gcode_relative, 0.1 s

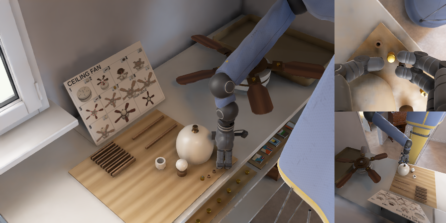R 508 35 823, 1 1 -100, -82 57 0, 20, tips 0 -22 159, 15 21 160, -15 20 160. Base. Camera -250 747 1996, 64 -39 -66, -55 -84 -3

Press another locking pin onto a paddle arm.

G91 G1 X0.0 Y0.0 Z0.0 A0.0 B0.0 C0.0 S12.0
M100 (thumb) 0.0 2.4 0.0
M100 (index) 0.0 -2.4 0.0
M100 (middle) 0.0 -2.6 0.0
